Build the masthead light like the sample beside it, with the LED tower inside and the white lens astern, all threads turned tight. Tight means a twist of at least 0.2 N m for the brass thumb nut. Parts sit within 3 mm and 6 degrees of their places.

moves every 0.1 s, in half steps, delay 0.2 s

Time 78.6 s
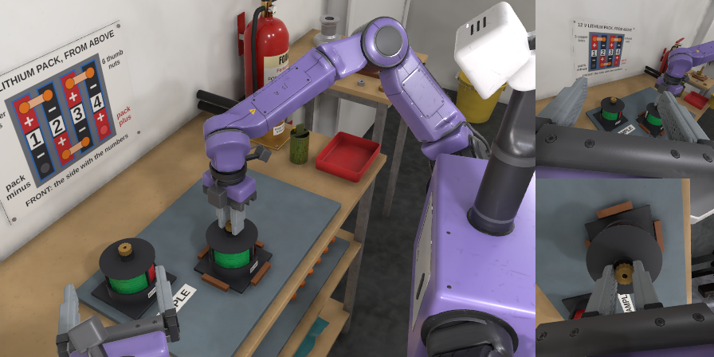C539 R479682438499600500574500433024e548601477 L451621353472507596596501528094e536651267

R500500500500538500500
hold
hold
hold
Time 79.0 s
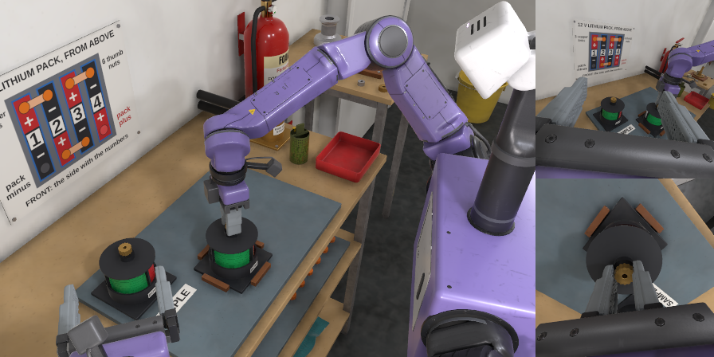C539 R479682438499600500536500407024e550598474 L451621353472507596596500528094e536651267

R500500500500500500510
hold
hold
hold
R502500502500492500500
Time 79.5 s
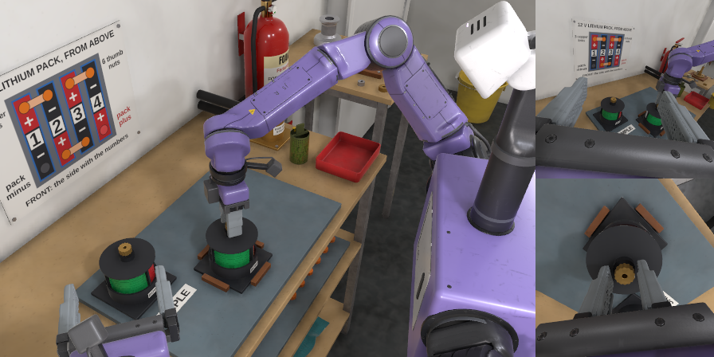C539 R478682438499600500536500407034e549598474 L451621353472507596596500528094e536651267

R502500502500456500500
R500500500500416500500
R500500500502388500500
R500500500502380500500
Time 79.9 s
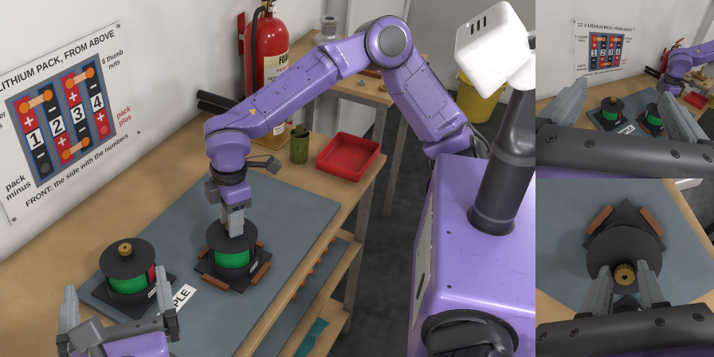C539 R479682438499600500551500414034e549599474 L451621353472507596596500528094e536651267

R500500502502380500500
R500500500500380500500
R500500500500380500500e495512515
R500500500500380500500
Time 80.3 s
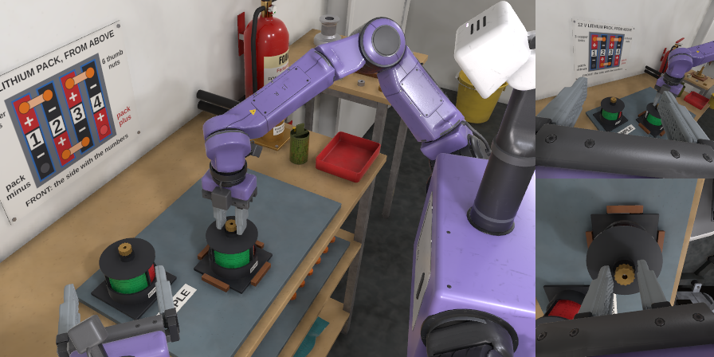C539 R479682438500600500596500473034e548602479 L451621353472507596596500528094e536651267

R500498500502380500500
R500498500502380500500
R500500500502380500500
R500500502500380500500
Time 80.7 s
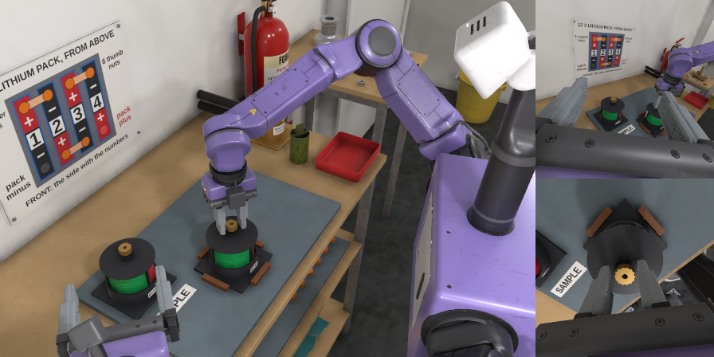C539 R479682438500600500587500549034e547605482 L451621353472507596596500528094e536651267

R500500500500380500500
R502500500500380500500
R500500500500380500500
R500500500500380500500e499506506
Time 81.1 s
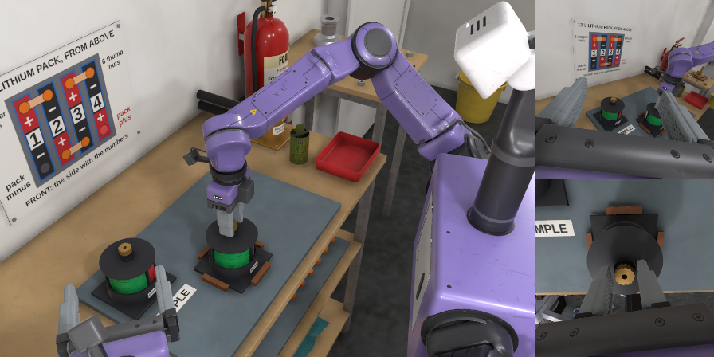C539 R479682438499600500528500596034e546607485 L451621353472507596596500528094e536651267

R500500500500380500500
R500500500502380500500
R500500500502380500500
R500500500500380500500
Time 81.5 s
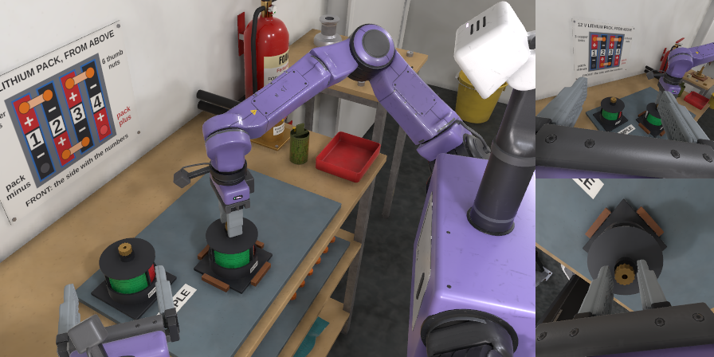C539 R479682438500600500452500588034e545609486 L451621353472507596596500528094e536651267

R500500500500380500500
R500500502500378500500
R500498502502378500500
R500498500502380500500
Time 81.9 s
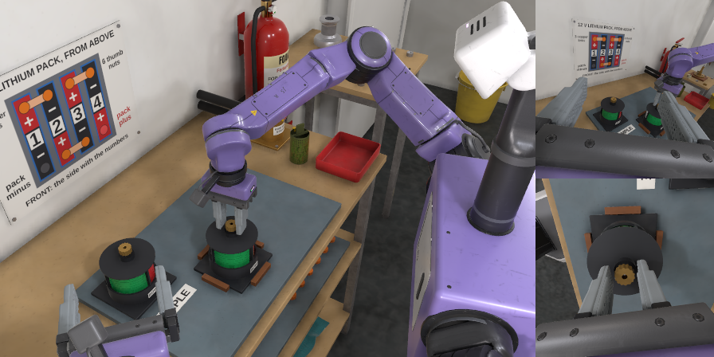C539 R479682438499600500404499529034e545611488 L451621353472507596596500528094e536651267

R500500500502380500500
R500500500500380500500e500502502
R500500500500380500500
R502498500500388500500
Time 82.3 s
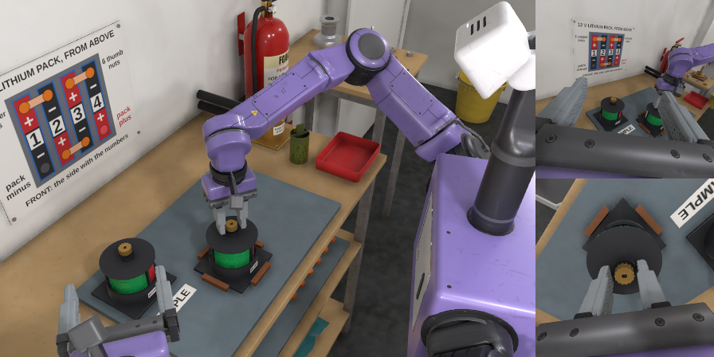C539 R479682438499600500412500452034e544613489 L451621353472507596596500528094e536651267

R502500500502422500500
R500500500
hold
R500500500500500498466
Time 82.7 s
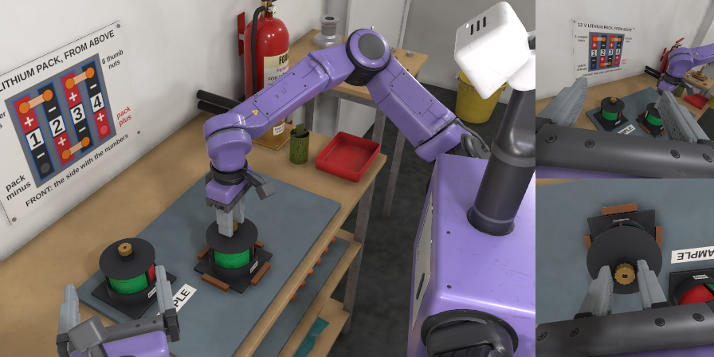C539 R479681438499600500456500410034e544613490 L451621353472507596596500528094e536651267

hold
hold
hold
R500500500500508500500
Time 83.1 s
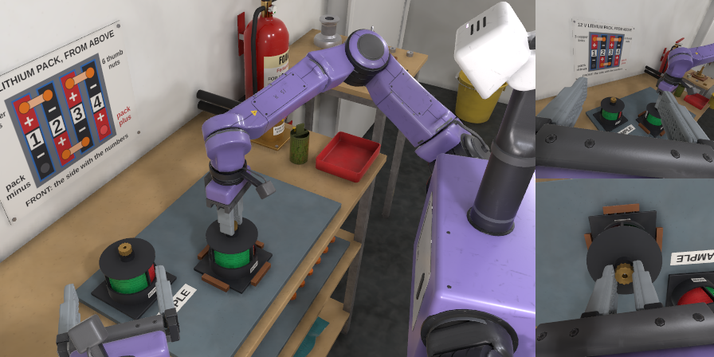C539 R479681438500600500458500409024e544613489 L451621353472507596596500528094e536651267

R500500500500544500500
R500500500500586500500
R500500500498612500500
R500500500498620500500
R500500500498622502500
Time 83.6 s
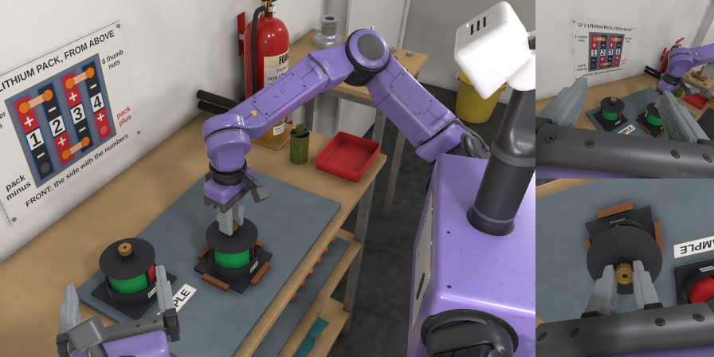C539 R479682438500600500436500423024e544613489 L451621353472507596596500528094e536651267

R500500500500622502500e505488493
R500500500500622500500
R500500500500622500500
R500500500500622500500
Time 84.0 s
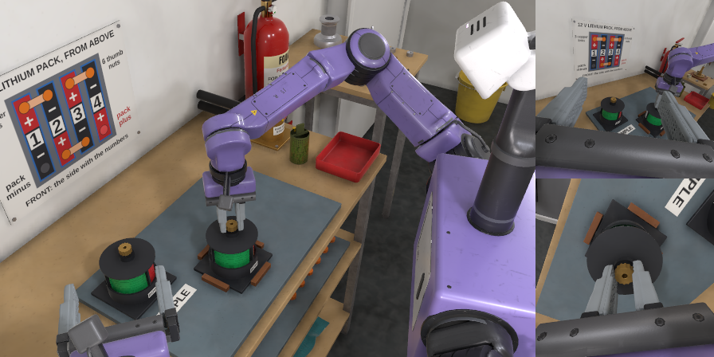C539 R479682438500600500400500491024e544612488 L451621353472507596596500528094e536651267

R500500500500622500500
R500500500498622502500
R500500500498622502500e505488491
R500500500498622500500
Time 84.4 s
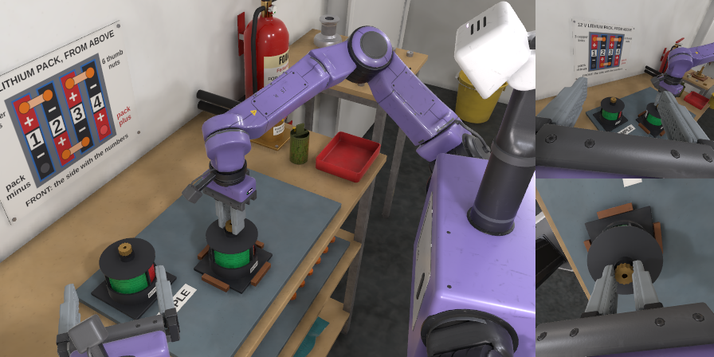C539 R479682438500600500423500564024e545610487 L451621353472507596596500528094e536651267

R500500500500622500500
R500500500500622500500
R500500500500622500500
R500500500498622500500
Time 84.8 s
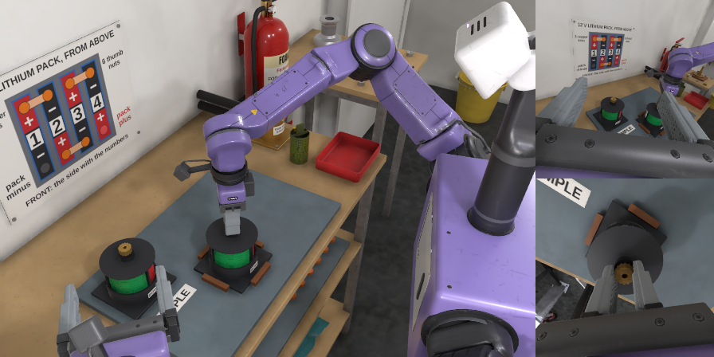C539 R479682438499600500492500600024e546608486 L451621353472507596596500528094e536651267

R500500500498622500500e505486485
R500500500498622500500
R500500500500622500500
R500500500500622500500
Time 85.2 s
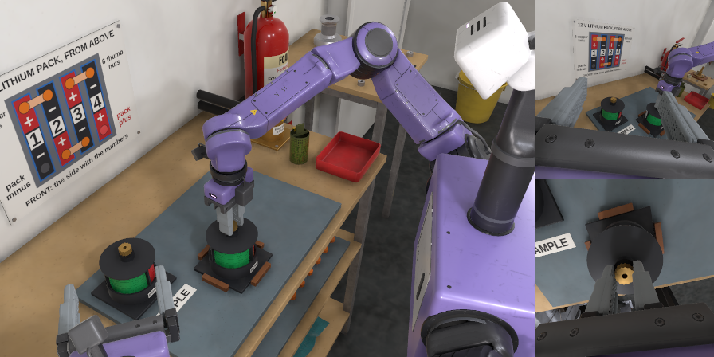C539 R479682438500600500565500576024e546607484 L451621353472507596596500528094e536651267

R500500500500624500500
R500500500498624500500e506484481
R500500502498622502500
R500500502500622500500
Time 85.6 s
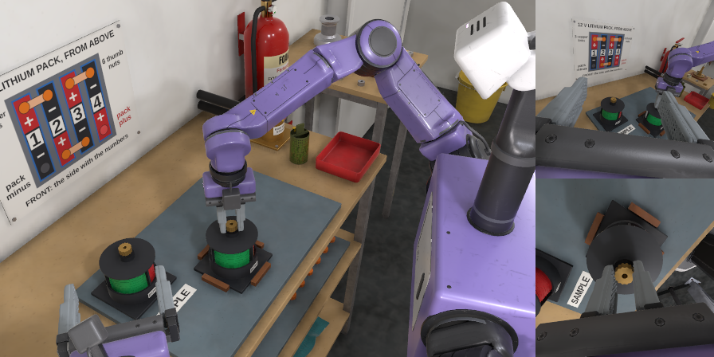C539 R479682438500600500600500507024e547604481 L451621353472507596596500528094e536651267

R500500502500616500500
R500500500500580500500
R500500500500538502500
hold
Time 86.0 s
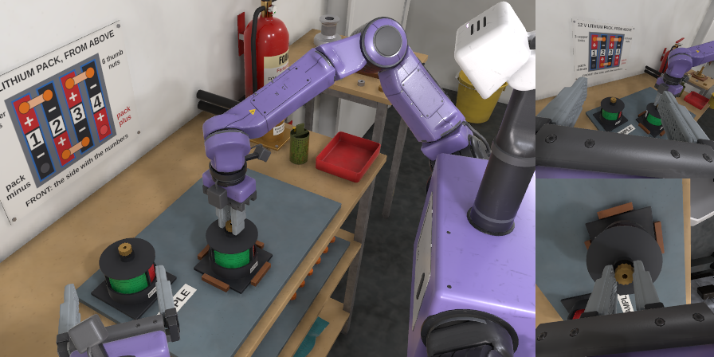C539 R479682438500600500576500435025e548601477 L451621353472507596596500528094e536651267

hold
hold
R500500500500500500510
hold
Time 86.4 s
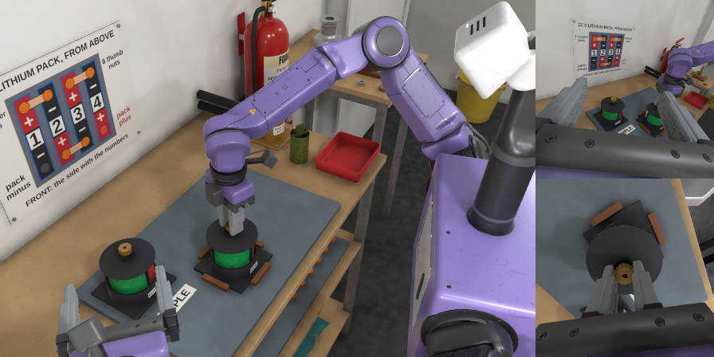C539 R479682438499600500564501423024e549600476 L451621353472507596596500528094e536651267

hold
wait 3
R502478502500498502500
R505456506500496504536
R510440517499486512500
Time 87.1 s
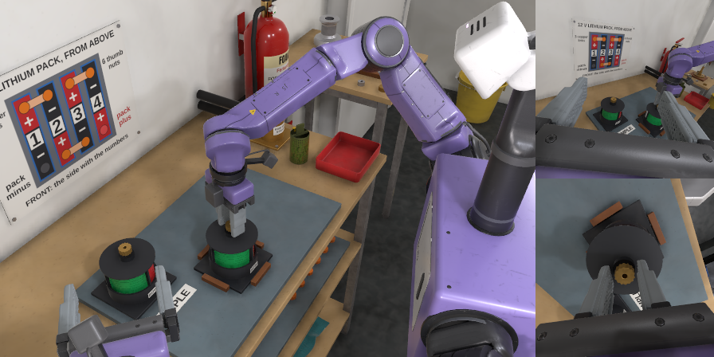C539 R479682438499600500564501423034e549600476 L451621353472507596596500528094e536651267

R517442526500478522500
R519444534503472528500
R522444536505470530500
R522444536505470530500
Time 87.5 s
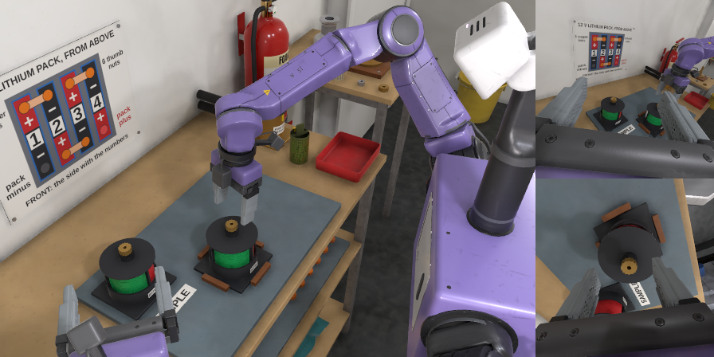C539 R480671441489599500571507430070e556597480 L451621353472507596596500528094e536651267

R521446534507470529500
R519448534509472527500
R519450532509476525500e563512550
R515460527508480521500e547520548
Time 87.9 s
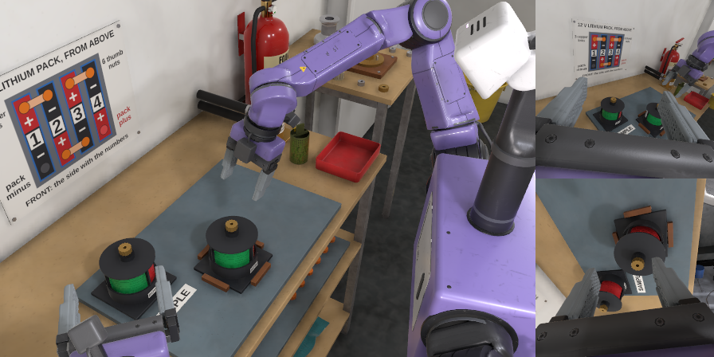C539 R484661448470595500580525446070e570594489 L451621353472507596596500528094e536651267

R512472519506486516500e532520537
R505484512e516510519
hold
hold
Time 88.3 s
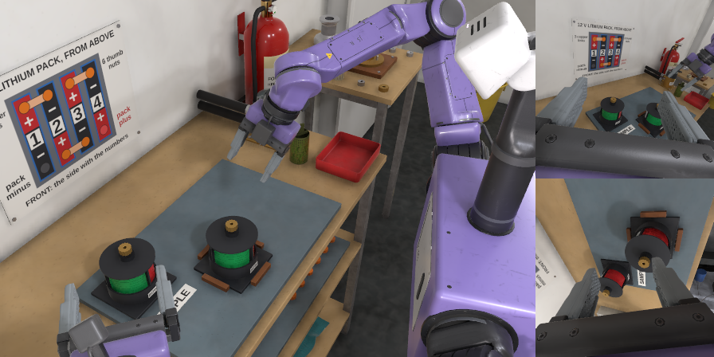C539 R487654453458591499582538457070e580597498 L451621353472507596596501528094e536651267

R500502498500500500500
hold
hold
hold
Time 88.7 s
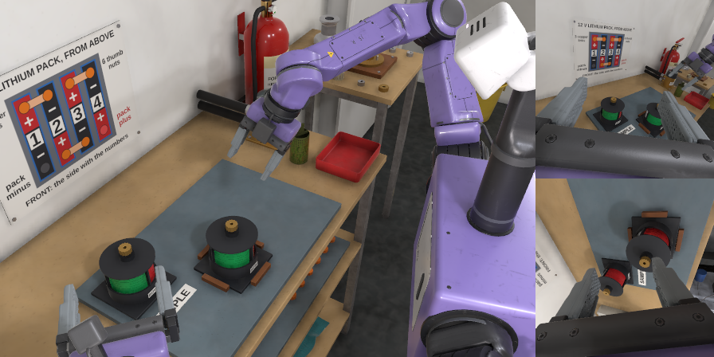C539 R487654453458591499582538457070e581597499 L451621353472507596596500528094e536651267

hold
hold
hold
hold
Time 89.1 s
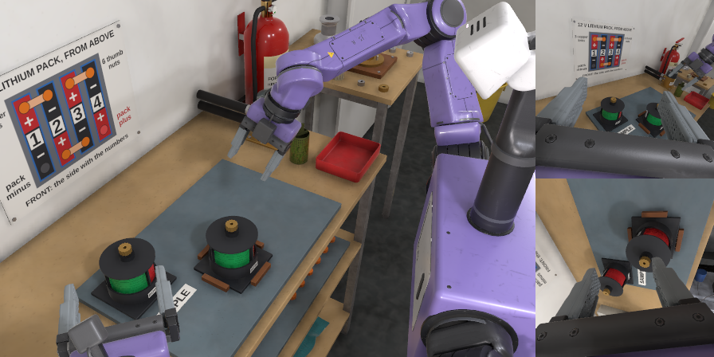C539 R487654453458591499582538457070e581597499 L451621353472507596596500528094e536651267

hold
hold
hold
hold
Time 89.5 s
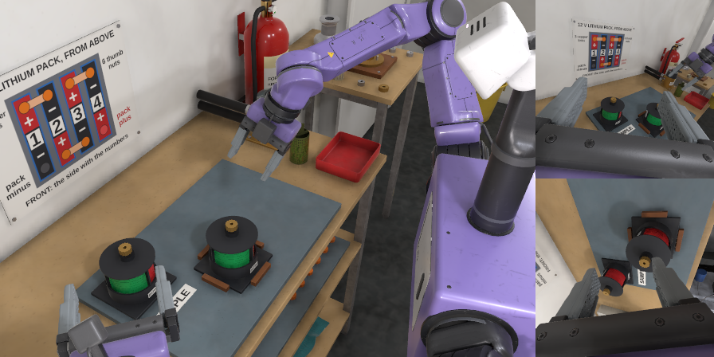C539 R487654453458591499582538457070e581597499 L451621353472507596596500528094e536651267

done
